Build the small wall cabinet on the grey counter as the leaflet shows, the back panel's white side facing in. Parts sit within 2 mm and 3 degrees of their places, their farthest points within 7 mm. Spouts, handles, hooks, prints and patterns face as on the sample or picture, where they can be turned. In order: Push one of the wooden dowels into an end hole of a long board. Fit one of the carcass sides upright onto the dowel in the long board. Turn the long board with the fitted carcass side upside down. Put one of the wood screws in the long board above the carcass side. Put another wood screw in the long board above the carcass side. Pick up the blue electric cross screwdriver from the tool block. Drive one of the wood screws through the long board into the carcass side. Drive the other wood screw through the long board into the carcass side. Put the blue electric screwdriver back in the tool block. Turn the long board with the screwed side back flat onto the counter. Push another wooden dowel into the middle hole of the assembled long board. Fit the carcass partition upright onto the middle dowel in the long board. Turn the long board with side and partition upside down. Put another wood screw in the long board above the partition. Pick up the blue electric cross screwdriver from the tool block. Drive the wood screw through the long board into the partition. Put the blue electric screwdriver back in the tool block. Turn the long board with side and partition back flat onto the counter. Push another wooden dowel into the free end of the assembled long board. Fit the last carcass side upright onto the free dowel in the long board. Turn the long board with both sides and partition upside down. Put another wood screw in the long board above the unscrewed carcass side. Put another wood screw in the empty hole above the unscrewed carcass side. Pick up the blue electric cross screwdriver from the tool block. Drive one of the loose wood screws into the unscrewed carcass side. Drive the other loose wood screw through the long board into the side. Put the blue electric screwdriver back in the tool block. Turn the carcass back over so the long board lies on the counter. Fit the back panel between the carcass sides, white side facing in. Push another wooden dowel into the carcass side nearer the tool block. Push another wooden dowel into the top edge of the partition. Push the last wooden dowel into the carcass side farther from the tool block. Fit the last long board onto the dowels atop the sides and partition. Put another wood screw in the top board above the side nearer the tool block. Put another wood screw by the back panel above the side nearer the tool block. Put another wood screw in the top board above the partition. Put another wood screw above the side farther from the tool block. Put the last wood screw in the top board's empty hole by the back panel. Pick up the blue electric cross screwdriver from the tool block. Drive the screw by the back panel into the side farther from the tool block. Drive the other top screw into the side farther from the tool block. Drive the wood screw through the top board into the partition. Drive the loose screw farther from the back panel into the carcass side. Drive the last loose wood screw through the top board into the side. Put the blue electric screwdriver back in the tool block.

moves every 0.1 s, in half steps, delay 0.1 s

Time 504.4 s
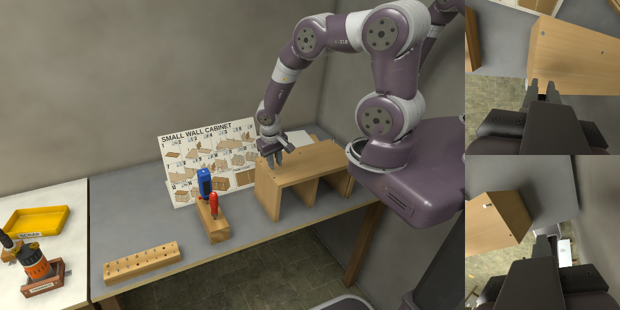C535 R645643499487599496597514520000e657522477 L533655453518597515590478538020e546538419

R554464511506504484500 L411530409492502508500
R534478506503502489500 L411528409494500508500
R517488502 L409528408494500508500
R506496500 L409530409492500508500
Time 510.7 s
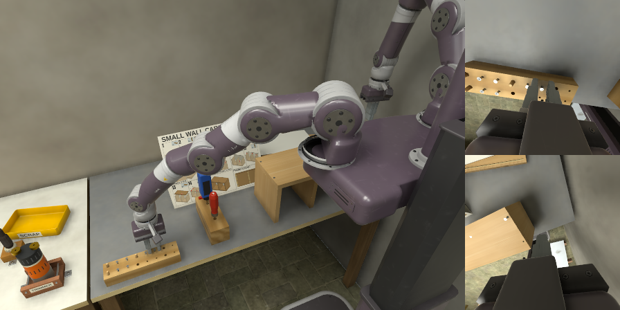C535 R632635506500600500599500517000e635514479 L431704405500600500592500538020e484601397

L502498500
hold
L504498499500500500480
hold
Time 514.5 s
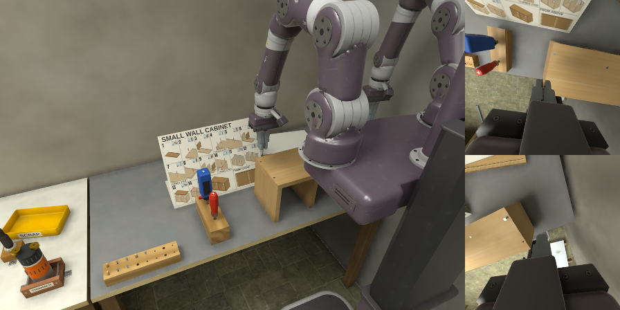C535 R632635506500600500599500517000e635514479 L527641465499600499593502538006e537523431

L608514568
L608514568
L599512564
L584510553503502497500
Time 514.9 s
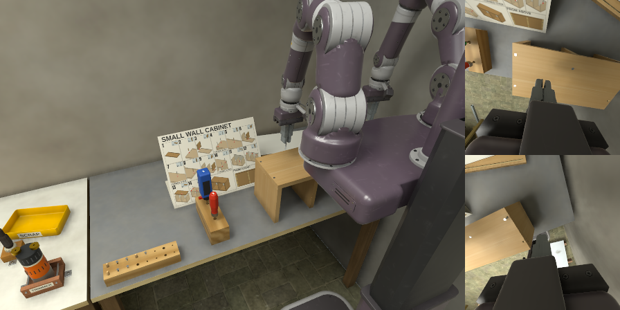C535 R632635506500600500599500517000e635514479 L550644479499600499593502538006e550528440

L562508540
L539504525
L519502512
hold
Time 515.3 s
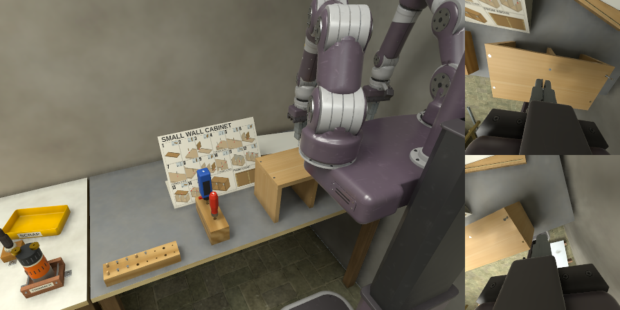C535 R632635506500600500599500517000e635514479 L562646487500600500593500537006e558532445

L500498498500500500500
hold
hold
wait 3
L497500497
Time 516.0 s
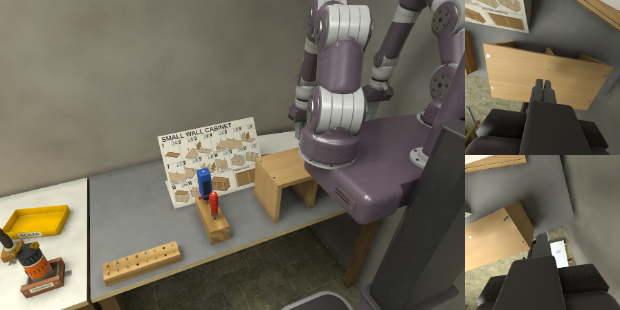C535 R632635506500600500599500517000e635514479 L562646487500600500593500537006e558533445

hold
L497498497
hold
hold
B497497500
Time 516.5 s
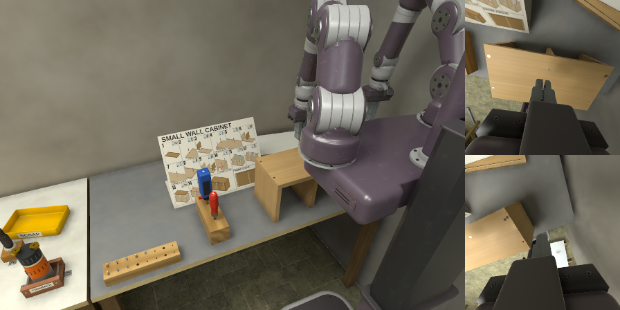C535 R632635506500600500599500517000e635514479 L562646487500600500593500537006e558533445

B489489500
B478477500
B470468500
B465463500
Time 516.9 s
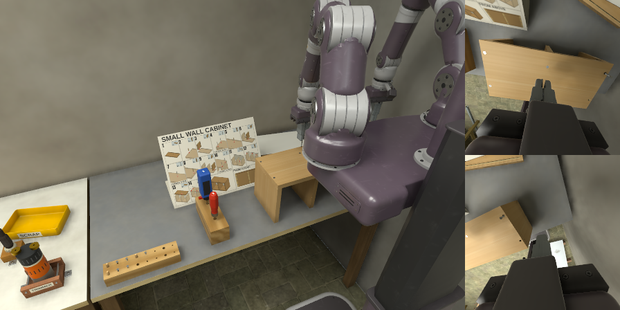C535 R636635504500600500599500517000e642514476 L566647485501600499593500537006e564532443

B465463500
B470468500
B479478500
B491491500
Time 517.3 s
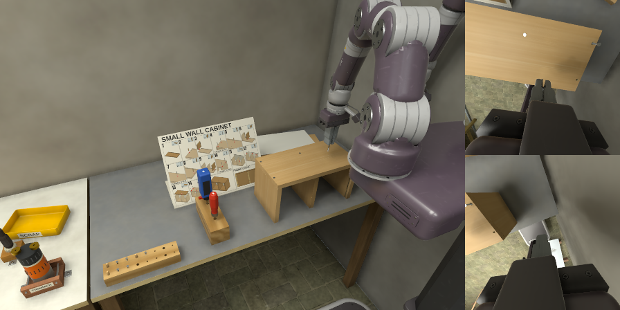C535 R660635495499600500599501517000e661514468 L590645476499600500593501537006e584533435

hold
hold
hold
hold
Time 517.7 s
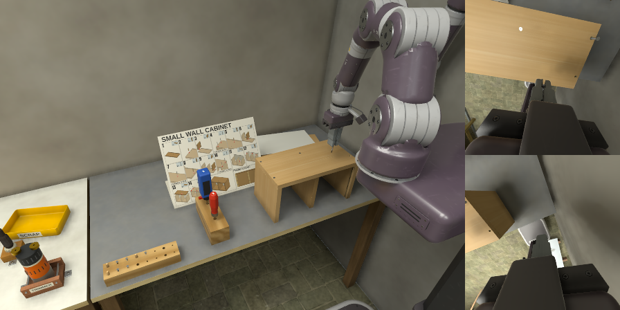C535 R660635494500600500599500517000e664514467 L590646475500600500593500537006e587533434

hold
hold
hold
hold
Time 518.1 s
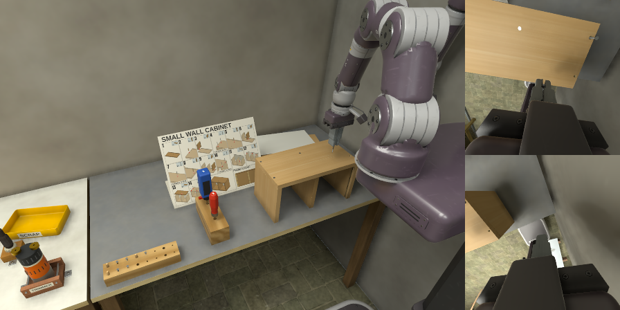C535 R662635494499600500599501517000e664514467 L592646475499600500593501537006e587532434

Re499496511 L508502506
L529504515
L556508527
L575512537
